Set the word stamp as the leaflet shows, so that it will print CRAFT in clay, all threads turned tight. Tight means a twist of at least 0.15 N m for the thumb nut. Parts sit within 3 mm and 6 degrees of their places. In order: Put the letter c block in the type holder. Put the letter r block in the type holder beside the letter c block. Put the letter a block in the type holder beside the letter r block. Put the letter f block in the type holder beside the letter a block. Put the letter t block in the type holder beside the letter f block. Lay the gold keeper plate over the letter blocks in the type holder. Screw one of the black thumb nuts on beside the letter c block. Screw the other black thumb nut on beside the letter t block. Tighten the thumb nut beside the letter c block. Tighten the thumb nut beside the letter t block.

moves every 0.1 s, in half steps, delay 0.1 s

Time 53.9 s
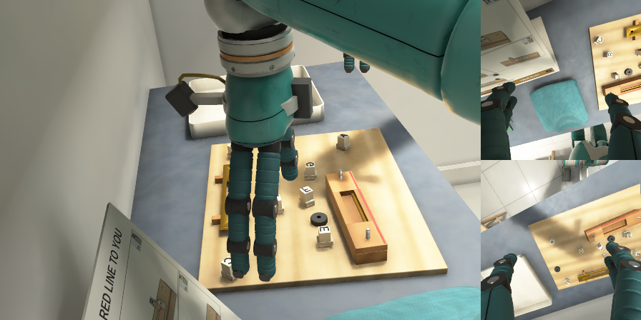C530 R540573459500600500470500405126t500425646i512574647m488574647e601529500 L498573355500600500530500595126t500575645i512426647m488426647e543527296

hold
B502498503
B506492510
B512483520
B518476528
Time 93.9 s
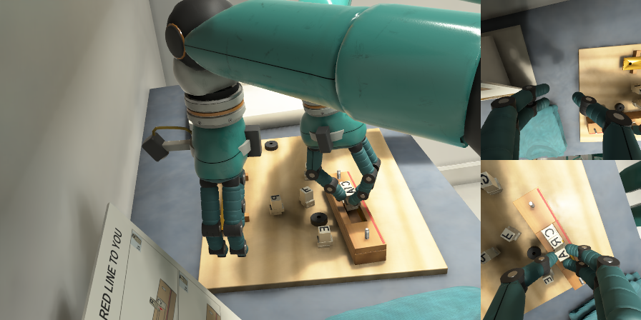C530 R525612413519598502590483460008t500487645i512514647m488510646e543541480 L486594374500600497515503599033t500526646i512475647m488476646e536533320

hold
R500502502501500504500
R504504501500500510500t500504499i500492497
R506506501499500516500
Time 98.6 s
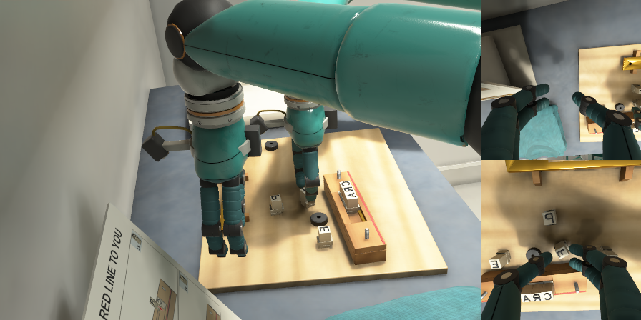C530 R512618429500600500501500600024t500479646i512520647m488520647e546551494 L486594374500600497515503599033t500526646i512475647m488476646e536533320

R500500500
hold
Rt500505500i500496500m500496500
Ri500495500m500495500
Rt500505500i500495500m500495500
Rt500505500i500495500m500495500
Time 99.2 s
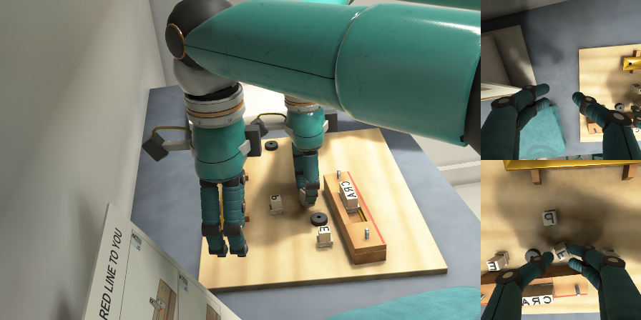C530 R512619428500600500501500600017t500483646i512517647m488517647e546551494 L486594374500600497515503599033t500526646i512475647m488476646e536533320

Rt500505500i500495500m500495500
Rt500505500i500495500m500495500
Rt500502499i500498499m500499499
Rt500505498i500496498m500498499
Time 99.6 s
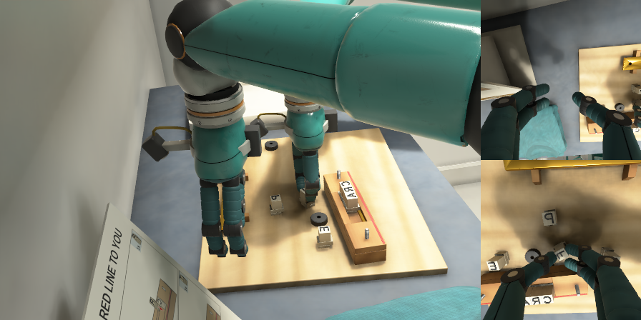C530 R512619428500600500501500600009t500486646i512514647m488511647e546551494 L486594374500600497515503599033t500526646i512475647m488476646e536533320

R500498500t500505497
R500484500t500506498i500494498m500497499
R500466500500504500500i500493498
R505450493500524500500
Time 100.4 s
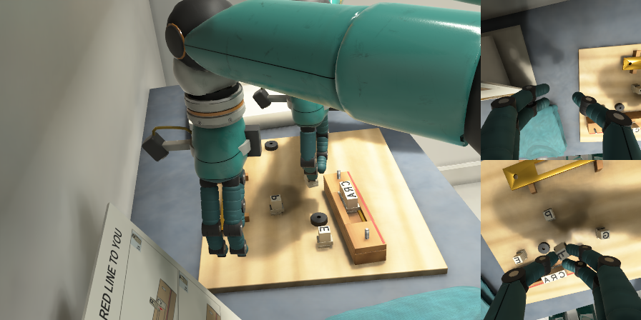C530 R514607425500600501534499594007t500488645i512515647m488508645e546543492 L486594374500600497515503599033t500526646i512475647m488476646e536533320

R528494463504612497500e496476466
R526500463504614497500
R526500463504612497500
R526500463502610498500
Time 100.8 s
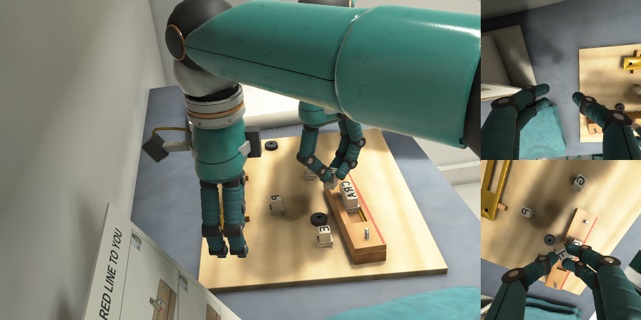C530 R520605417502600503592497539006t500488645i512515647m488508645e546538485 L486594374500600497515503599033t500526646i512475647m488476646e536534320

R525502467502604498500
R518502475500580498500
R511504484500552498500
R507502493500526498500
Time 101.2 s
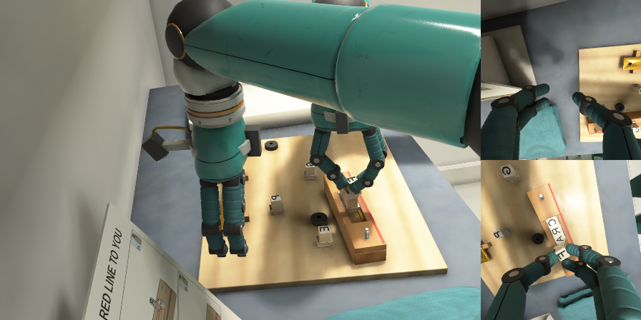C530 R525605410505600501595495468006t500488645i512515647m488508645e545535479 L486594374500600497515503599033t500526646i512475647m488476646e536533320

hold
R500500500
hold
R498502500
R496514499502498489500
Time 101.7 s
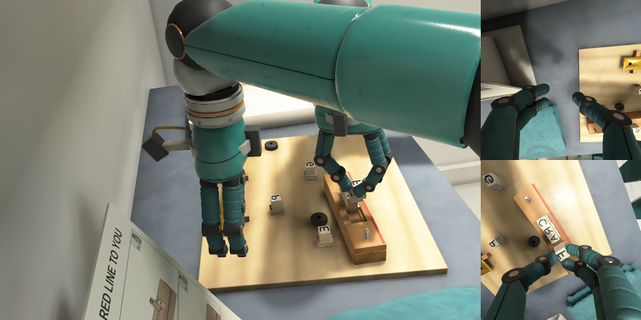C530 R526605409506600500590495458006t500488645i512515647m488508645e545534479 L486594374500600497515503599033t500526646i512475647m488476646e536533320

R491526497503496481500
R490528500502498479500
R494524501501500484500e491518483
R498518500501500492500e497508492
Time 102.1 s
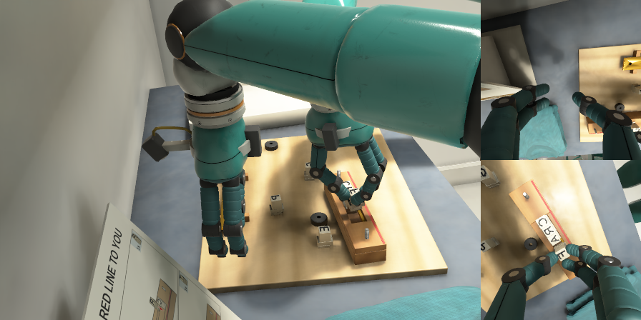C530 R525609409517599502590485459006t500488645i512515647m488508645e543539476 L486594374500600497515503599033t500526646i512475647m488476646e536533320

R498512500
R497508505
R495502507t500504499i500492497
R497500505500500502500
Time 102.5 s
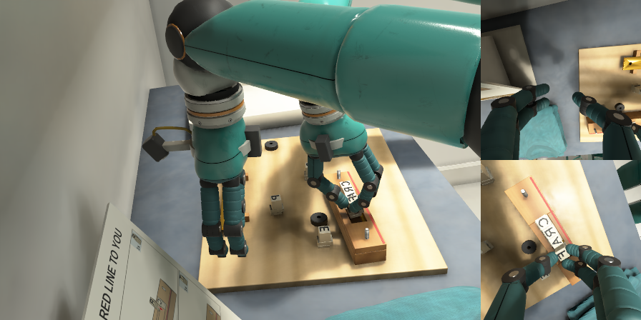C530 R525612409521598502589482459006t500488645i512515647m488508645e542541475 L486594374500600497515503599033t500526646i512475647m488476646e536533320

R500502502501500504500
R504504501500500510500
R506506501499500516500
R506508501498500514500
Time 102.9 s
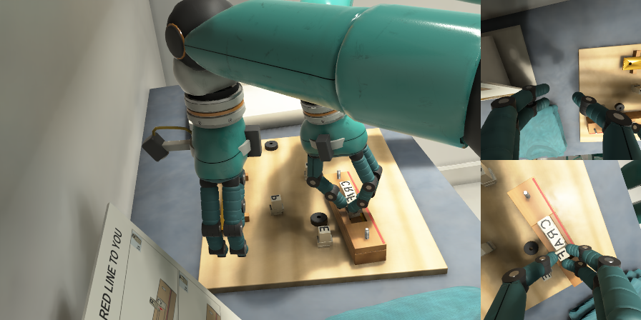C530 R524613410517599502590485459007t500488646i512515647m488508645e543540476 L486594374500600497515503599033t500526646i512475647m488476646e536533320

R504510499500500510500
hold
hold
hold
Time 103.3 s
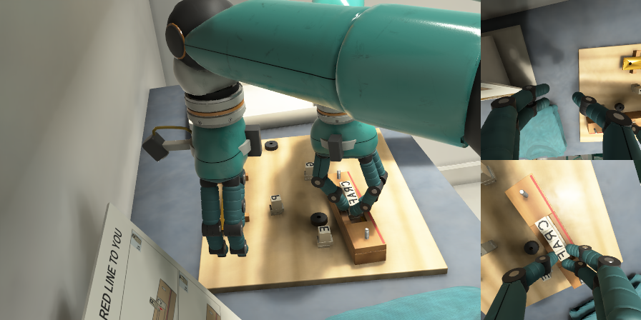C530 R525614410509600502591493459006t500488646i512515647m488508645e543539477 L486594374500600497515503599033t500526646i512475647m488476646e536533320

Rt500502499i500496499
Rt500499500i500499500
Rt500498500i500501500m500502500
Rt500497500i500503500m500503500
Rt500496500i500504499m500505500
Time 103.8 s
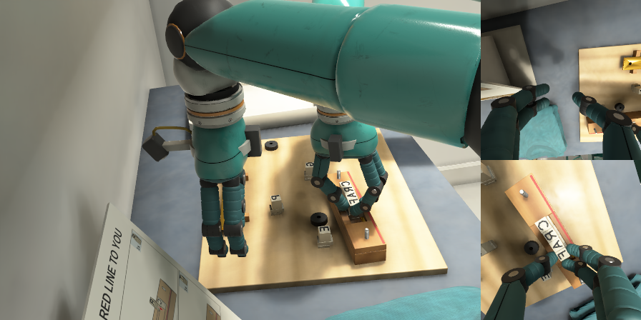C530 R525614410509600502591493459009t500487646i512516647m488509645e543539477 L486594374500600497515503599033t500526646i512475647m488476646e536533320

Rt500492500i500507500m500508501
Ri500505500m500508501
Ri500501500
Rm500504501
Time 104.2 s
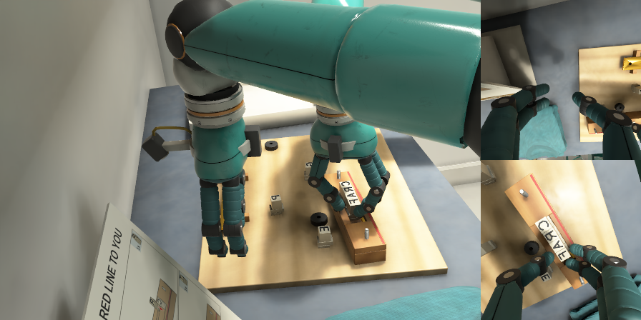C530 R525614410509600502591493459021t500480646i512522647m488516646e543539477 L486594374500600497515503599033t500526646i512475647m488476646e536533320

hold
R500492500
R500476502
R492468512500492502500m500501500
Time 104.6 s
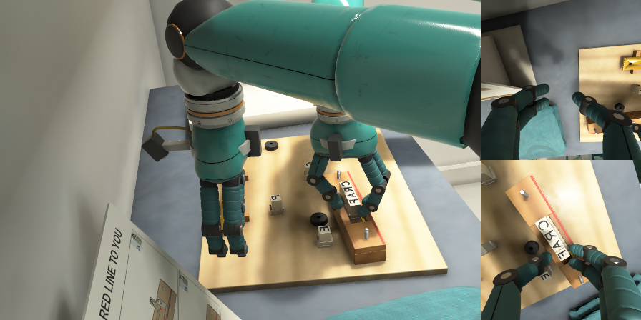C530 R525613410509600502591492459025t500478646i512521647m488519647e543539477 L486594374500600497515503599033t500526646i512475647m488476646e536533320

R480472528498480502500
R463482553498462502500
R443492581498444502500
R430498599499432504500
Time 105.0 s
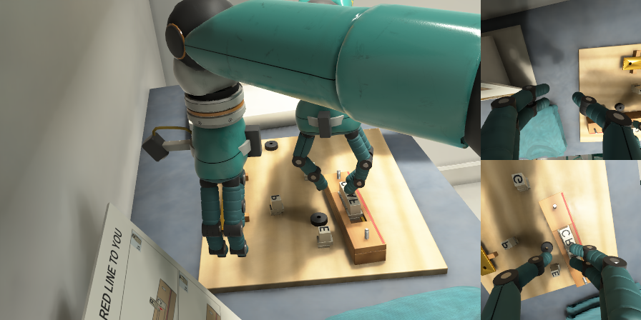C530 R519608418507600503598494479025t500478646i512521647m488520647e545537482 L486594374500600497515503599033t500526646i512475647m488476646e536533320

R425500604499426504500
R425498604499424504500
R427500606498424502500
R427500606496424503500e515514540
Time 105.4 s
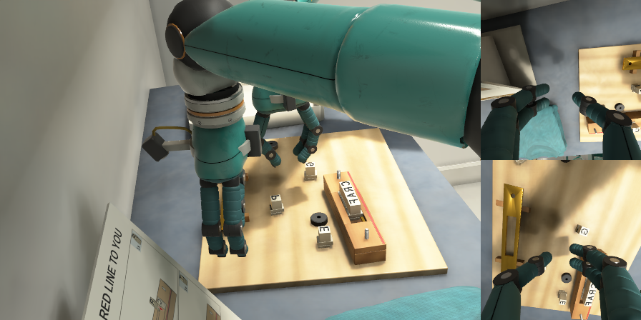C530 R503608441503600504595496532025t500478646i512521647m488520647e548542495 L486594374500600497515503599033t500526646i512475647m488476646e536533320

R425500606496422503500
R426500602496424503500
R430502597496428501500
R443506579498442502500
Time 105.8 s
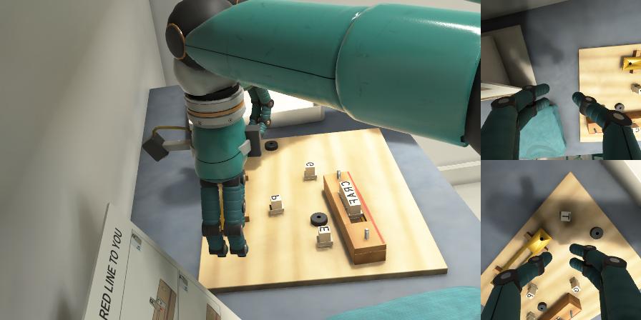C530 R488608464501600501563499577025t500478646i512521647m488520647e551546502 L486594374500600497515503599033t500526646i512475647m488476646e536533320

R464518549500464502500
R484518523500482502500
R495508507500492500500
hold
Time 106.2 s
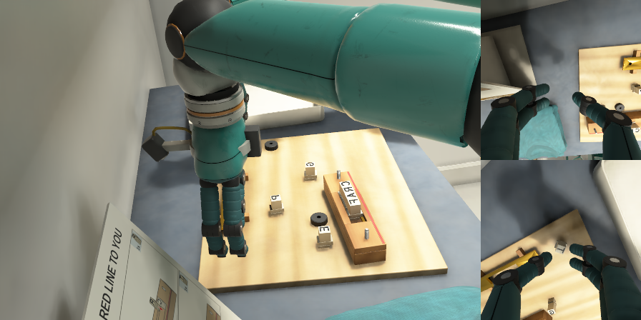C530 R481611474500600500543500590025t500478646i512521647m488520647e550550502 L486594374500600497515503599033t500526646i512475647m488476646e536533320

hold
hold
R496510499500498502500
R491520497500496502500
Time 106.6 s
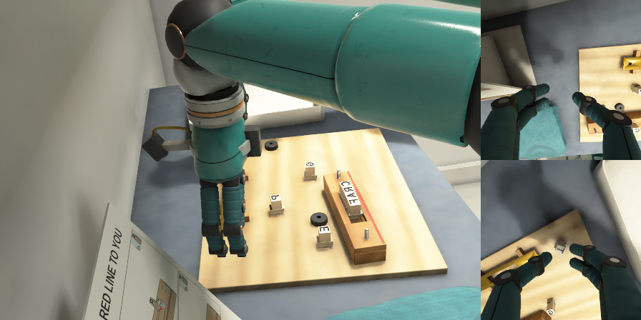C530 R481611473500600500543500590025t500478646i512521647m488520647e550550502 L486594374500600497515503599033t500526646i512475647m488476646e536533320

R493528497
R498526498
R500526498
R500524498
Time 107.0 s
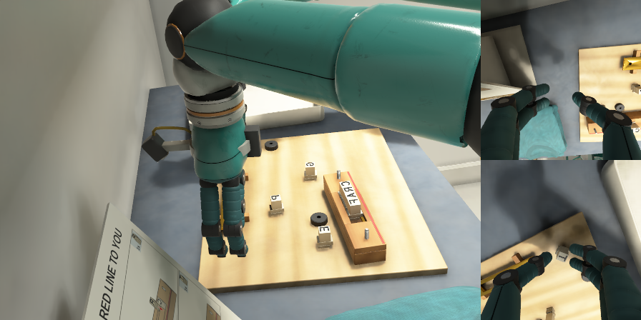C530 R480616473499600500541500591025t500478646i512521647m488520647e549553501 L486594374500600497515503599033t500526646i512475647m488476646e536533320

R500516500
hold
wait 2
Rt500506500i500494500m500495500
hold
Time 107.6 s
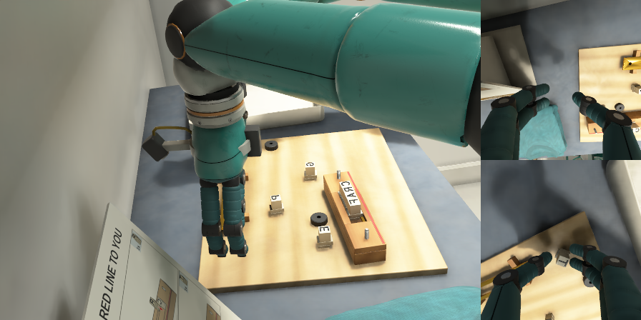C530 R480619473499600500541500591025t500478646i512521647m488520647e549554501 L486594374500600497515503599033t500526646i512475647m488476646e536533320

Rt500506500m500495500
Rt500506500i500494500m500495500
Rt500506500i500494500m500495500
Rt500502500m500495500
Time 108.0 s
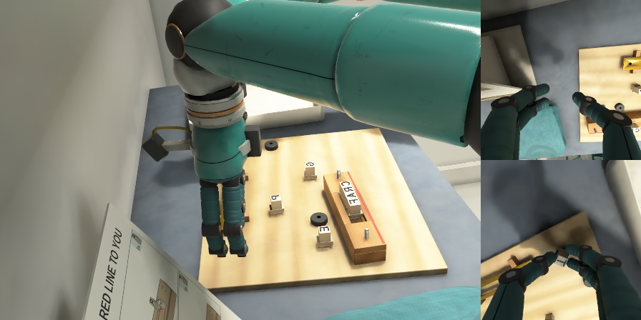C530 R480619473499600500541500591013t500485646i512515647m488515647e549554501 L486594374500600497515503599033t500526646i512475647m488476646e536533320

Rt500503499i500499499m500497499
Rt500505497i500498498m500495497
R500494500t500506497
R500480500t500507497i500497499m500493498
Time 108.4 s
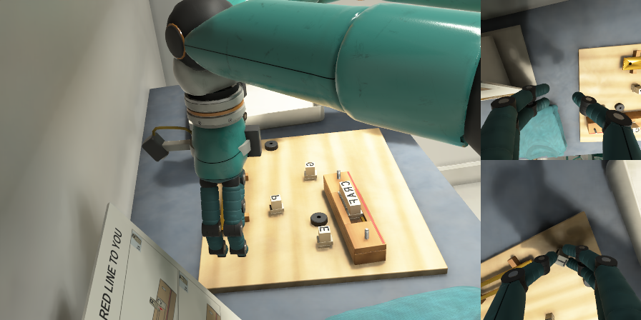C530 R480619473499600500541500591009t500487646i512510646m488514647e549554501 L486594374500600497515503599033t500526646i512475647m488476646e536533320

R507462491500490500500t500506498
R518448475500472500500m500492498
R534446451502448498500
R553454430504422497500
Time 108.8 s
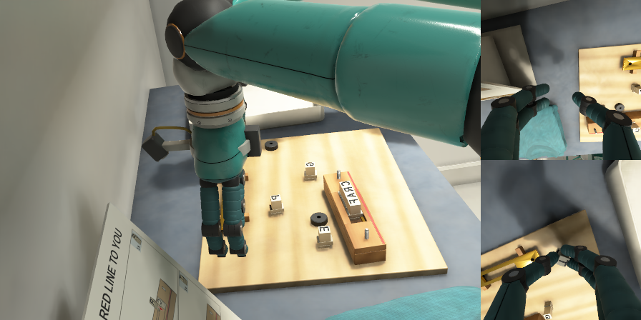C530 R481612470499600500532500595006t500489645i512508645m488515647e549551502 L486594374500600497515503599033t500526646i512475647m488476646e536533320

R564470414504406497500e503476495
R567486407502400498500e501482492
R569498405502398498500e493490483
R569502405502396500500
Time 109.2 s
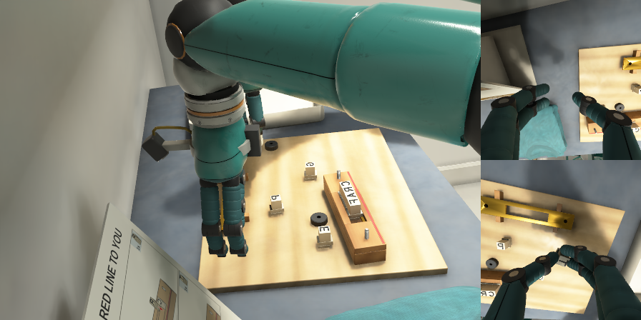C530 R494605453500600502468498595006t500489645i512507645m488515647e550545501 L486594374500600497515503599033t500526646i512475647m488476646e536533320

R567500405502396500500
R567500407502398500500
R569500407502398502500
R569500407502398502500e482498454
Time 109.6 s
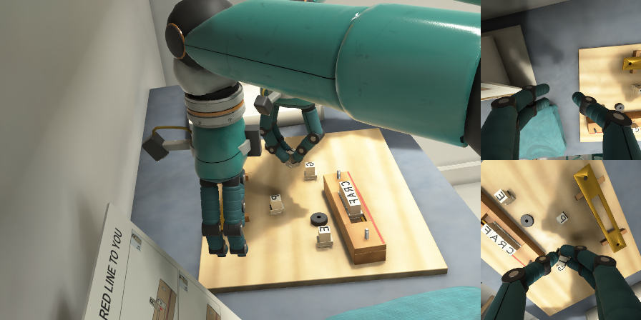C530 R508605433497600503411496545006t500489645i512507645m488515647e547545495 L486594374500600497515503599033t500526646i512475647m488476646e536533320

R567500407502398502500e483494450
R564500410500402502500e482500444
R554504426500418500500t500504499m500491497e486504452
R538502449500442500500
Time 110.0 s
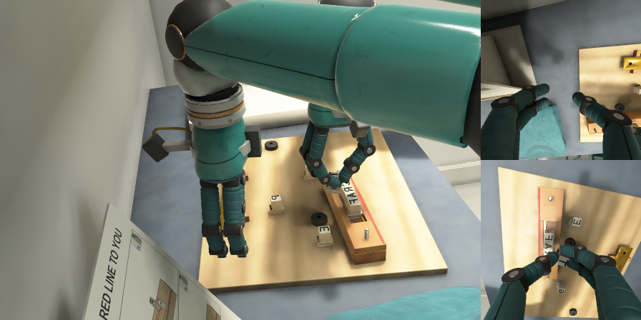C530 R523605412493600502404494471006t500489645i512507645m488515647e543545484 L486594374500600497515503599033t500526646i512475647m488476646e536533320

R522502472500468500500
R508500490500488500500
hold
R498500500
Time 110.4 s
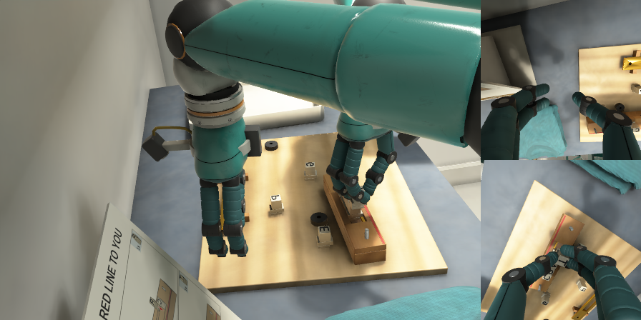C530 R528605405493600500417494445006t500488646i512507645m488515647e542545479 L486594374500600497515503599033t500526646i512475647m488476646e536533320

hold
R498508500499500496500
R496520503499498492500
R497526505500500488500
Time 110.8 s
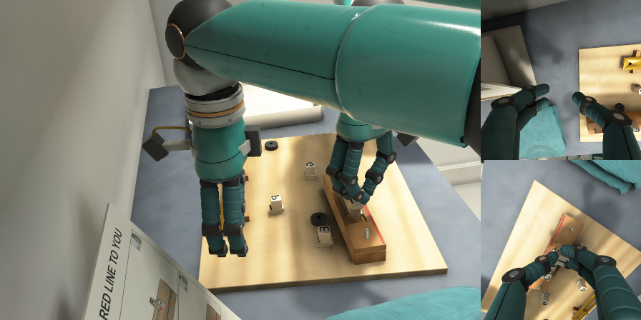C530 R528606405494600500416495445006t500488646i512507645m488515647e542546479 L486594374500600497515503599033t500526646i512475647m488476646e536533320

R496524503500500486500
R496518501500500490500
R498514500
R498512500
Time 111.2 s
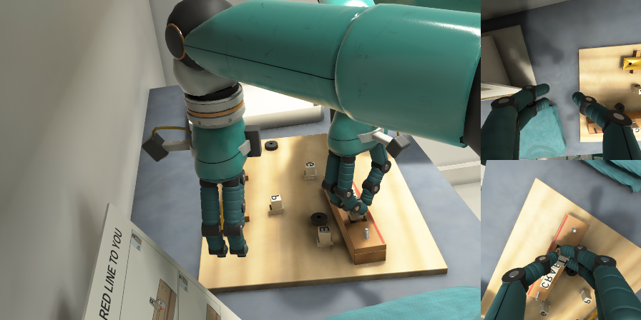C530 R527611406502600499417502445006t500488646i512507645m488515647e541550479 L486594374500600497515503599033t500526646i512475647m488476646e536533320

R498506500
R496502503
hold
R500502500499500506500
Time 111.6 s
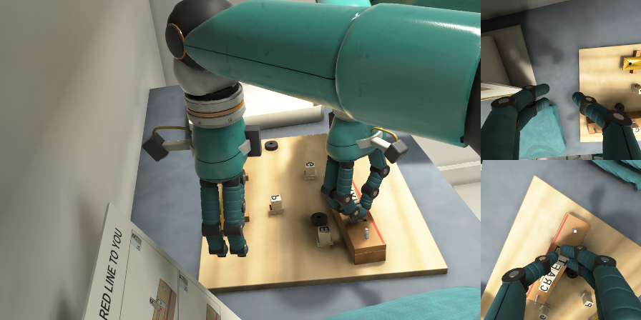C530 R527612406503600500417502445006t500488646i512507645m488514647e541551479 L486594374500600497515503599033t500526646i512475647m488476646e536533320

R506506499498500514500
R506508501499500516500
R504510501500500512500
R504508501499500508500
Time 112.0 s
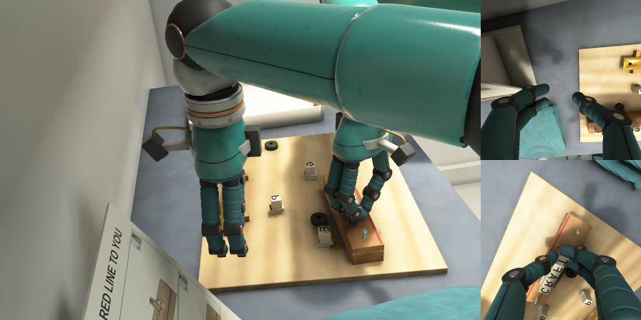C530 R528614406494600499417494445006t500488646i512507645m488514647e541550480 L486594374500600497515503599033t500526646i512475647m488476646e536533320

R502504500
hold
hold
Rt500503499m500494498
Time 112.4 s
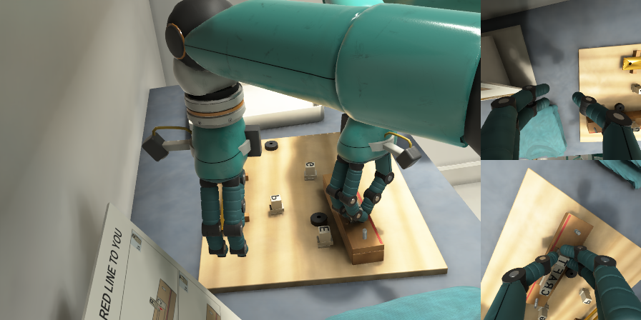C530 R528614406491600499417492445006t500488646i512507645m488514647e541550481 L486594374500600497515503599033t500526646i512475647m488476646e536533320

Rt500501500m500498499
Rt500499500i500501500m500501500
Rt500498500i500503500m500502500
Rt500496500i500504500m500503500
Rt500495500i500505500m500504500
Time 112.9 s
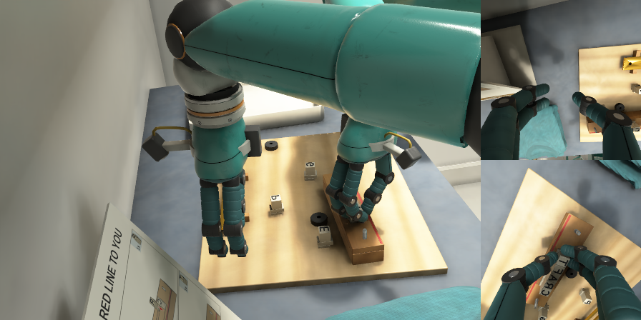C530 R528614406491600499417492445009t500487646i512509645m488517648e541551480 L486594374500600497515503599033t500526646i512475647m488476646e536533320

Rt500488500i500513501m500511499
R500500500t500485499i500517501m500512499
Ri500515501m500509499
hold
